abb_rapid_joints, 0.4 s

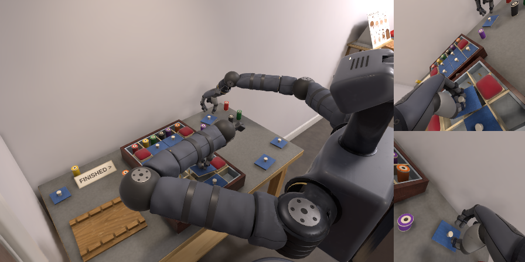R joints 84 39 -87 63 -104 52 -162, 728 -273 66, 0 0 -100, 98 18 0, 28, tips 15 25 124, 24 69 126, 7 69 125, -10 40 66, -22 39 59. L joints 97 35 -95 126 62 -87 84, 452 79 111, -9 9 -99, -99 11 10, 3, tips 14 -36 124, 25 -56 126, 6 -52 124, -10 -43 56, -22 -42 51. Torso joints 645. Base. Camera 11 584 776, 55 -58 -60, -73 -69 0
T_ROB_R: MoveAbsJ [83.9,38.9,-86.9,63.3,-104.4,51.6,-162.4], vmax, fine, tool0;
T_ROB_R: g_MoveTo 28.2;
T_ROB_R: Set_thumb [15.1,25.5,124.4];
T_ROB_R: Set_index [23.8,68.6,125.6];
T_ROB_R: Set_middle [6.6,68.7,125.5];
T_ROB_R: Set_ring [-9.8,40.5,66.2];
T_ROB_R: Set_little [-21.5,38.8,59.5];
T_ROB_L: MoveAbsJ [97.0,35.1,-95.3,125.9,62.1,-86.6,84.4], vmax, fine, tool0;
T_ROB_L: g_MoveTo 2.8;
T_ROB_L: Set_thumb [14.4,-36.1,124.2];
T_ROB_L: Set_index [24.8,-55.5,126.3];
T_ROB_L: Set_middle [5.9,-52.4,124.3];
T_ROB_L: Set_ring [-9.8,-42.6,56.2];
T_ROB_L: Set_little [-22.0,-41.5,51.2];
Set_torso [645.4];
Set_base [0.0,0.0,0.0];

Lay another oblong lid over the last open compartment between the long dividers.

T_ROB_R: MoveAbsJ [81.7,38.5,-87.3,62.4,-105.1,49.2,-162.3], vmax, fine, tool0;
T_ROB_R: g_MoveTo 27.9;
T_ROB_R: Set_thumb [15.2,25.3,124.4];
T_ROB_R: Set_index [23.7,68.6,125.6];
T_ROB_R: Set_middle [6.6,68.8,125.4];
T_ROB_R: Set_ring [-9.8,40.5,66.3];
T_ROB_R: Set_little [-21.3,38.8,59.6];
T_ROB_L: MoveAbsJ [93.6,35.8,-95.8,127.5,57.1,-87.6,95.0], vmax, fine, tool0;
T_ROB_L: g_MoveTo 0.0;
T_ROB_L: Set_thumb [18.0,-47.2,120.5];
T_ROB_L: Set_index [22.0,-45.5,122.5];
T_ROB_L: Set_middle [5.8,-50.4,123.4];
T_ROB_L: Set_ring [-9.9,-42.8,56.1];
T_ROB_L: Set_little [-21.6,-41.4,51.5];
